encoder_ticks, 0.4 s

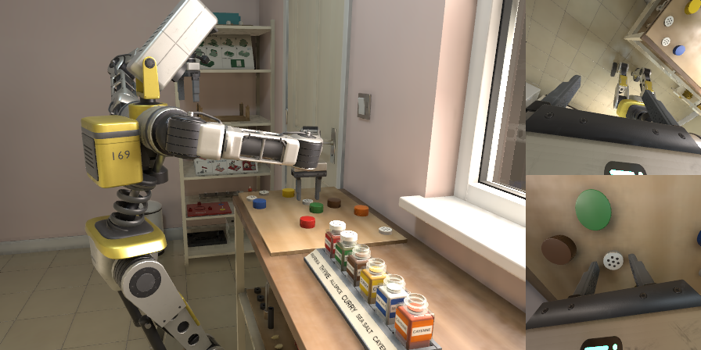R joints 79 22 -82 72 -101 90 -15, 532 -110 38, 0 1 -100, -90 44 1, 53. L joints 159 60 -114 114 -45 110 -125, 280 259 360, 0 0 -100, 0 -100 0, 110. Torso joints 410. Base. Camera -340 -1083 452, 56 79 -25, 82 -58 0
2944,2298,1113,2862,904,3071,1875,53,3853,2727,753,3343,1541,3303,631,110,410,0,0,2048

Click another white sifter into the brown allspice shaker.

2931,2297,1108,2857,896,3056,1873,53,3853,2727,753,3344,1541,3303,631,110,410,0,0,2048
